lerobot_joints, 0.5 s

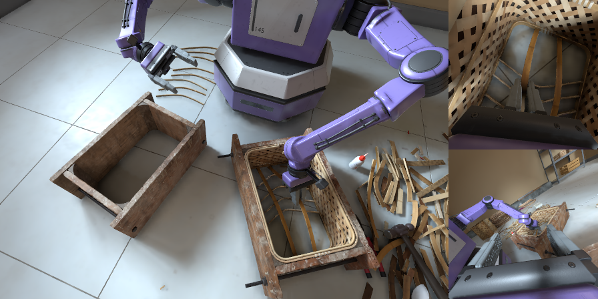R joints 140 100 30 121 2 -58 122, 431 -213 347, 25 97 -7, 91 -26 -32, 94. L joints 99 32 45 95 43 69 100, 563 247 56, 36 32 -88, 66 -75 0, 13. Torso joints 21. Camera 885 71 792, -49 -16 -86, -34 94 2
{"right_j1.pos": 140.3, "right_j2.pos": 99.8, "right_j3.pos": 30.2, "right_j4.pos": 121.2, "right_j5.pos": 2.4, "right_j6.pos": -57.8, "right_j7.pos": 121.7, "right_grip.pos": 100, "left_j1.pos": 98.8, "left_j2.pos": 31.6, "left_j3.pos": 44.8, "left_j4.pos": 94.6, "left_j5.pos": 43.3, "left_j6.pos": 69.4, "left_j7.pos": 100.4, "left_grip.pos": 14, "t1.pos": 21.4}

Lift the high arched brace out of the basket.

{"right_j1.pos": 140.3, "right_j2.pos": 99.8, "right_j3.pos": 30.2, "right_j4.pos": 121.2, "right_j5.pos": 2.4, "right_j6.pos": -57.8, "right_j7.pos": 121.7, "right_grip.pos": 100, "left_j1.pos": 102.0, "left_j2.pos": 31.3, "left_j3.pos": 45.7, "left_j4.pos": 95.8, "left_j5.pos": 46.1, "left_j6.pos": 73.6, "left_j7.pos": 99.9, "left_grip.pos": 0, "t1.pos": 21.4}
